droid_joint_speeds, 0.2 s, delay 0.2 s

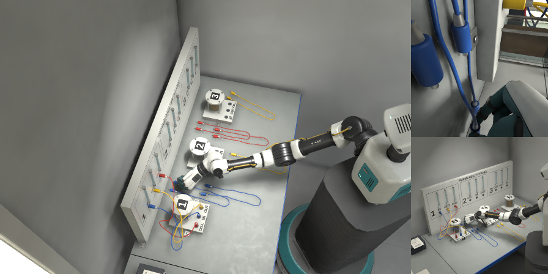R joints 45 20 43 43 -27 -99, 715 -452 26, 60 -55 -58, 68 74 0, 1, tips 14 37 124, 17 60 126, 7 45 63, -10 41 57, -22 41 51. Torso joints 312. Base. Camera 907 374 1762, -20 -49 -85, -92 40 -1

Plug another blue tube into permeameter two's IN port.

[-0.44, 0.07, 0.87, -0.45, -0.42, 1.16, 1.00, 0.004, 0.006, -0.002, 0.001, -0.005, -0.003, 0.000, 0.000, 0.000, -0.005, 0.006, -0.004, 0.000, 0.000, 0.000, 0.000, 0.000, 0.000, 0.00]
